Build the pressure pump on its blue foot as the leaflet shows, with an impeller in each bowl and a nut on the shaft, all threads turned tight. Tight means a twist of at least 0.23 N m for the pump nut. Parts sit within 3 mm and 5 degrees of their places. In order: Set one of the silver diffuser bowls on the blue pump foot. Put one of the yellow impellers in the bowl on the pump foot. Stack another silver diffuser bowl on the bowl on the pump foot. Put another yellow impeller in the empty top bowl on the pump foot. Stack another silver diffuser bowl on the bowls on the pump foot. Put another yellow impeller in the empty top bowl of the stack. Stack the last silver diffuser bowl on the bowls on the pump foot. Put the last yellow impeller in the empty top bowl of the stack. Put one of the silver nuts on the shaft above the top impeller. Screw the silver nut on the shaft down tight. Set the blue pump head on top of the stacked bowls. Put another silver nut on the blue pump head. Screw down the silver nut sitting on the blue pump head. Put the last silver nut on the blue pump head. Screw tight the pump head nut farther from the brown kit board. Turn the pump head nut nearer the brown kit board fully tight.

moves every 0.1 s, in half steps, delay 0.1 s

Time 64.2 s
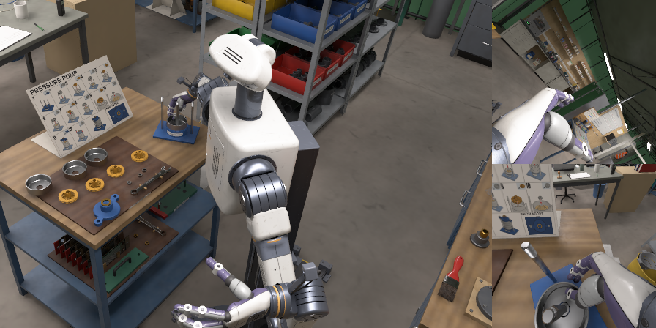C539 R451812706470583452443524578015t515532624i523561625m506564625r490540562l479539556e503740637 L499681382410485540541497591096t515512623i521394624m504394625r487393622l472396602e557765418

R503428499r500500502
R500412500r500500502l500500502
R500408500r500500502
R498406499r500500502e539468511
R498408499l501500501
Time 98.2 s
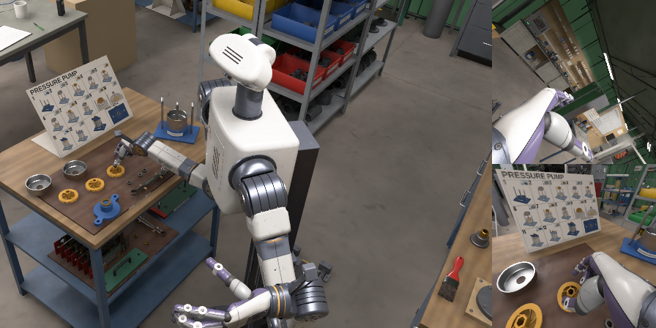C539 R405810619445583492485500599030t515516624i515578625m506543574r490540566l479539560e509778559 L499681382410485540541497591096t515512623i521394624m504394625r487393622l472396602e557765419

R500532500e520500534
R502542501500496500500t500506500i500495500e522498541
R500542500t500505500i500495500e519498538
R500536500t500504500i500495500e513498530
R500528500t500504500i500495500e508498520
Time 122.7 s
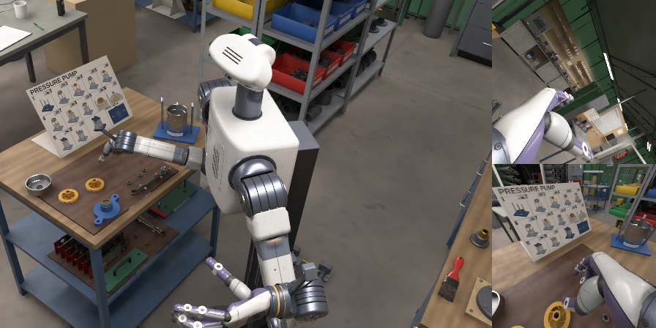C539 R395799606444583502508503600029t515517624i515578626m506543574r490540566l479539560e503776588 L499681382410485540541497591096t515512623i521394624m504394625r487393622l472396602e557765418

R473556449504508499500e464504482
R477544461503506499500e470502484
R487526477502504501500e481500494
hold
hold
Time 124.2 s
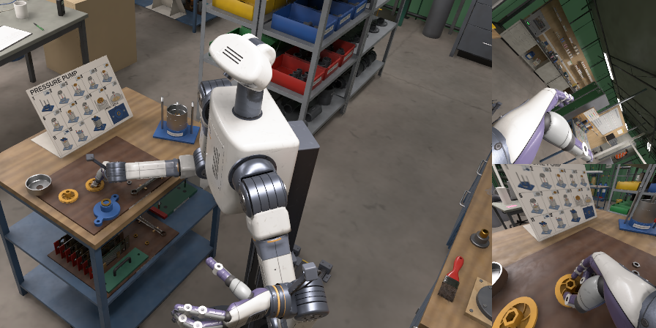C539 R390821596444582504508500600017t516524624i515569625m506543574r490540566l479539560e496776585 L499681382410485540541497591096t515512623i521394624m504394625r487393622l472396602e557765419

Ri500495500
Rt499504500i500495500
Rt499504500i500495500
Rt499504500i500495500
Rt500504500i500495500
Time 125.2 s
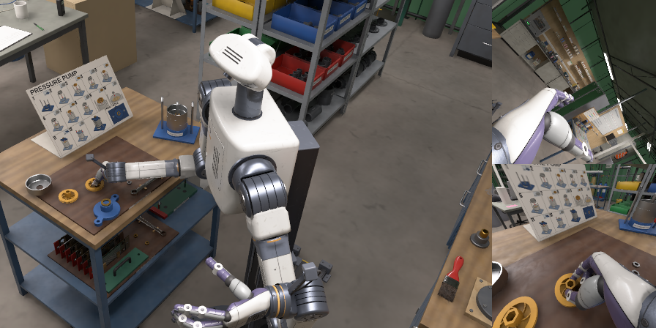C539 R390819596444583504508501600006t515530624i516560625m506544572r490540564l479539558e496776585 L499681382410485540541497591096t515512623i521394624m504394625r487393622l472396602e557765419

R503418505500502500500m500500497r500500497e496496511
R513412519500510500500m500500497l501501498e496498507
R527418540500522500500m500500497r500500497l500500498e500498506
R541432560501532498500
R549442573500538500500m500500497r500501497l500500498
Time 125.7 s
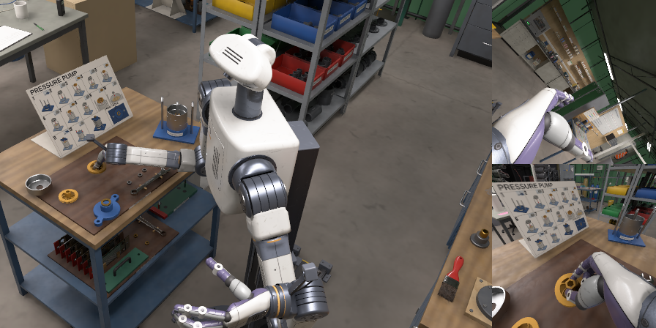C539 R394799602444583510518501598006t515531624i516560625m506544568r490540560l479540554e496776588 L499681382410484540541497591096t515512623i521394624m504394625r487393622l472396602e557765419

R555450582500542500500
R556452584500544500500m500500497r500501498l500501498e497498508
R555450582503544499500e489498507
R553450583503544499500m500501497r499501498l500501499e484504486
R553450583500544500500e476504477
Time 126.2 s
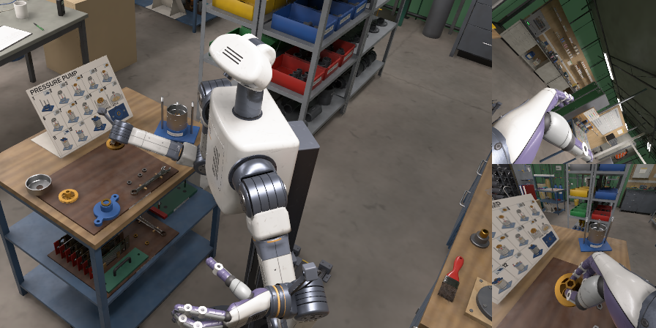C539 R408786623452583529552500586006t515531624i516560625m506544565r490541557l479540552e496775589 L499681382410485540541497591096t515512623i521394624m504394625r487393622l472396602e557765419

R553452581500544500500e469504473
R553450581502544501500t503517495r500501499l500501499e461500485
R553452581501542498500e452498486
R554452585501544498500e442494489
R554456585500544500500e430490481
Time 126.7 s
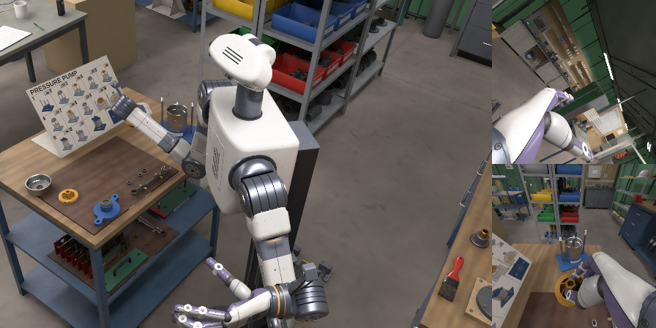C539 R423773644466583544580501560007t515531624i516560625m506545563r490542556l478542551e488776584 L499681382410485540541497591096t515512623i521394624m504394625r487393622l472396602e557765419

R554464585502544501500e423486479
R557472588503544499500e418478481
R558484591503546499500e415470491
R559496595503546499500e413464501
R559504595501544498500e416456512
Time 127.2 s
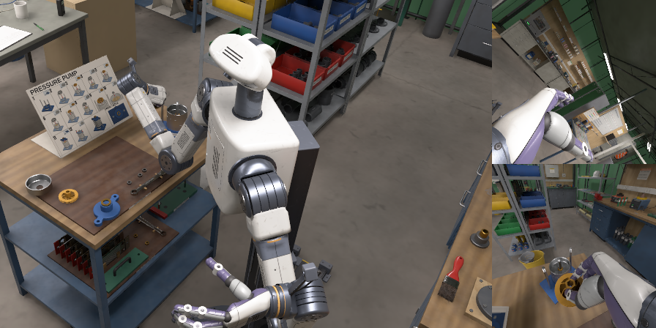C539 R438766667485583554597501525007t515531624i516560625m506545563r490543556l478542551e468771581 L499681382410485540541497591096t515512623i521394624m504394625r487393622l472396602e557765419

R559506595501542498500e429452537
R558510591503540499500
R555514588503538499500
R545522574502528501500
R530534550500514500500
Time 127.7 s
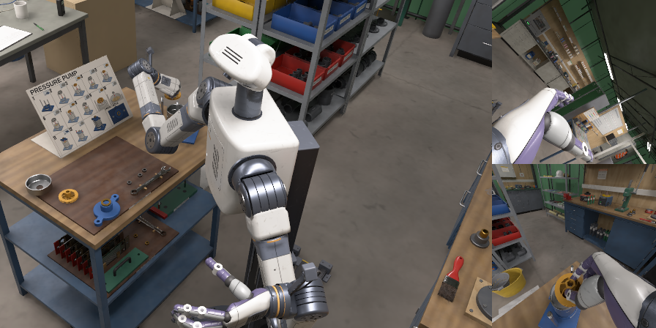C539 R454769690506583556600500490007t515531624i516560625m506545563r490543556l478542551e455761592 L499681382410485540541497591096t515512623i521394624m504394625r487393622l472396602e557765419

R515532524500504500500
R506516506
hold
hold
hold
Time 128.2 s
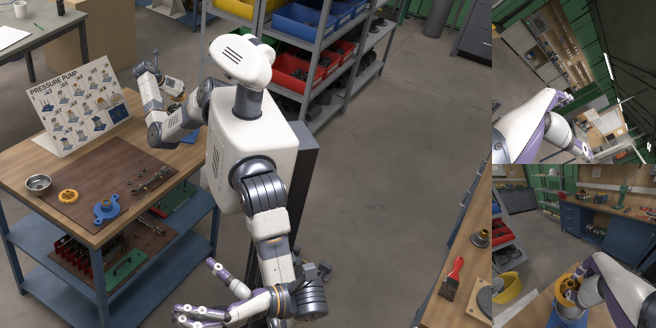C539 R457774695507583556599500486007t515531624i516560625m506545563r490543556l478542551e456759597 L499681382410485540541497591096t515512623i521394624m504394625r487393622l472396602e557765419

R499516502499498502500
R498530499
R499534497497500501500
R501528498499500502500
R500524500
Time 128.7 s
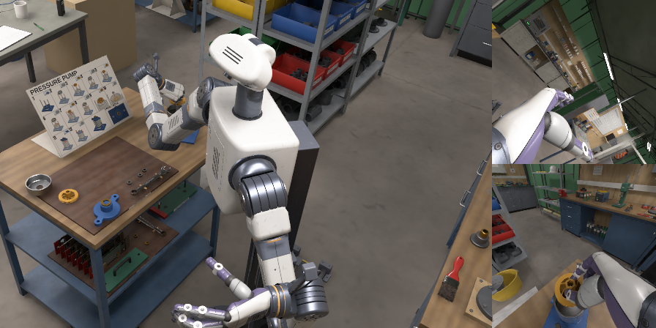C539 R457779695506583555599501487007t515531624i516560625m506545563r490543556l478542551e456760596 L499681382410485540541497591096t515512623i521394624m504394625r487393622l472396602e557765419

R500524500
R500526500
R500534500
R500548500
R498558499
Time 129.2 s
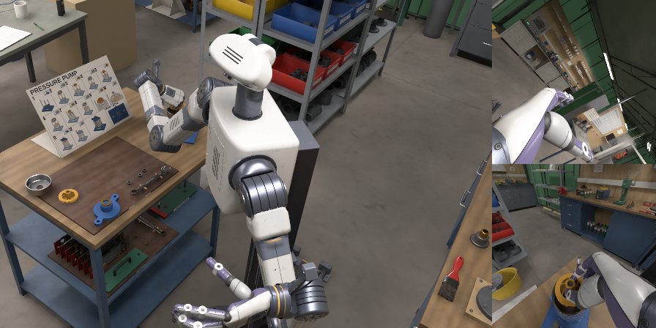C539 R457787695506583555599502487006t515531624i516560625m506545563r490543556l478542551e458761595 L499681382410485540541497591096t515512623i521394624m504394625r487393622l472396602e557765419

R500552500
R500534500
R500516500
hold
hold
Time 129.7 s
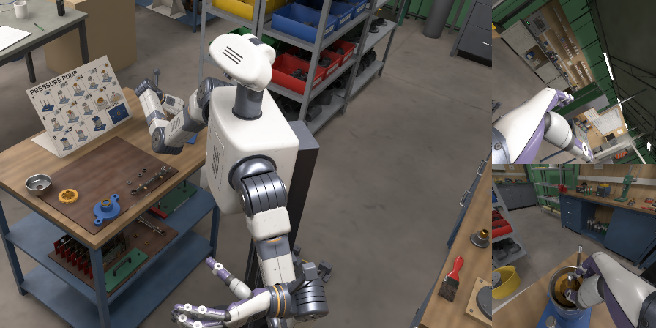C539 R457796695506583555599502487006t515531624i516560625m506545563r490543556l478542551e459763594 L499681382410485540541497591096t515512623i521394624m504394625r487393622l472396602e557765419

hold
Rt502512496i501488496
Rt501504499i501496499
Rt500499500i500501500
Rt500497500i500503500
Rt500495500i500505500
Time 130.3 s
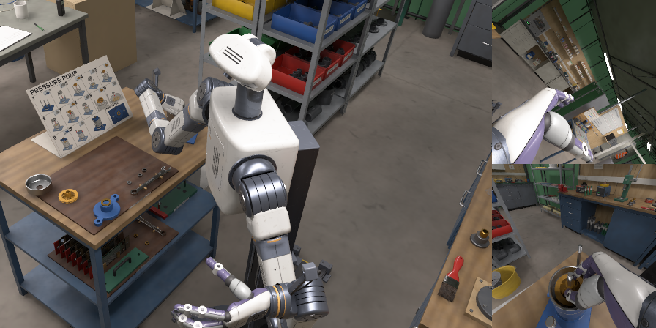C539 R457796695506583555599502487009t515530624i516562626m506545563r490543556l478542551e459763594 L499681382410485540541497591096t515512623i521394624m504394625r487393622l472396602e557765419

Rt500495500i499506500m500499505r500500503l500499504
Rt500497500m500499504r500499504l500499503
Rm500500506r500498507l501498506
R500498500m500498505r500499504l500499503
R500478500
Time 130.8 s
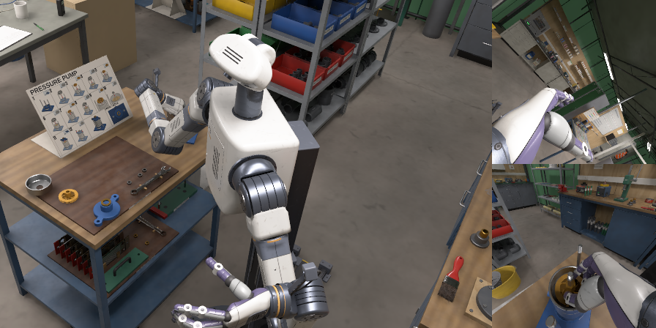C539 R457796695506583555599502487016t515525624i515569626m506544568r490541561l478540555e459763594 L499681382410485540541497591096t515512623i521394624m504394625r487393622l472396602e557765419

R500454500m500499504r500500502l500500502
R500426500
R500412500r500500502
R500418500m500501502r500500502l501500502
R498440499r500500502
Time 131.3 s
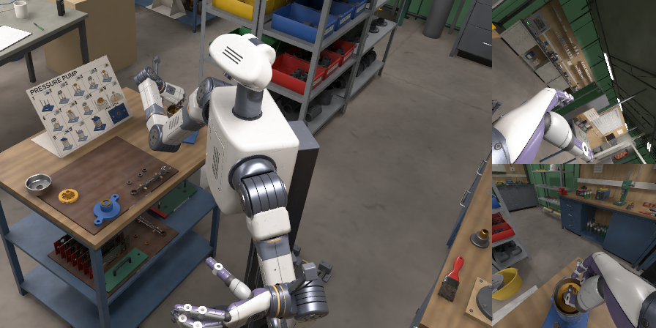C539 R457780694505583555599502487016t515525624i515569626m506542572r490541564l478540558e457761595 L499681382410485540541497591096t515512623i521394624m504394625r487393622l472396602e557765419

R500466500
Rr500499501
hold
hold
Rt500499500i500502500m500500501
Rt500491502i500511502m499501510
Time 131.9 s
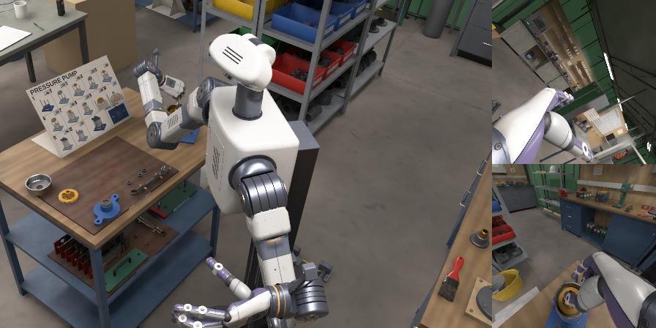C539 R457774694506583555599502487016t515525624i515569626m506543574r490540566l479540559e455759596 L499681382410485540541497591096t515512623i521394624m504394625r487393622l472396602e557765419

Rt500478502i502520502m498514534
Rt500469500i505530500m497541548
Rt500473498i506524498m500560540
Rt500482497i506517497m502544520
Ri504508498m502525502
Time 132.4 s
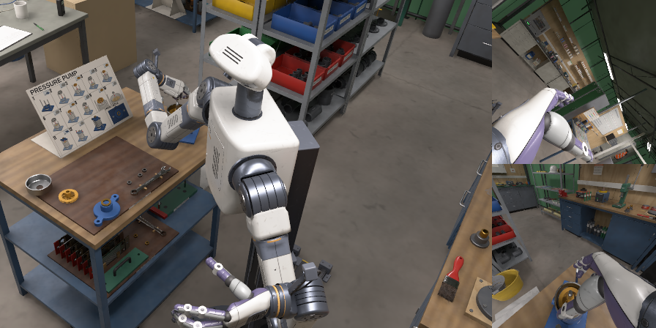C539 R457774694506583555599502487086t515494625i520601626m504589626r490540566l479540559e455759596 L499681382410485540541497591096t515512623i521394624m504394625r487393622l472396602e557765419

Rt500496499m501511499
hold
R489502490500494500500t500511501i501488501m500489500
R465508472499486502500m500489499
R442514451499476502500t500514501i500487501m500489500
